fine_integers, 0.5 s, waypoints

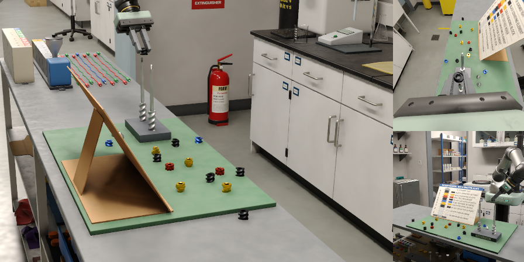R 653 184 273, 11 -67 -73, -99 -16 0, 22. Base. Camera 97 -1693 661, 35 88 -32, 93 -36 1
65324,18376,27297,19416,-16540,7665,2173,0,0,0

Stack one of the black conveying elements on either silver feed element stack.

65218,19489,25297,19413,-16530,7673,0,5,0,0
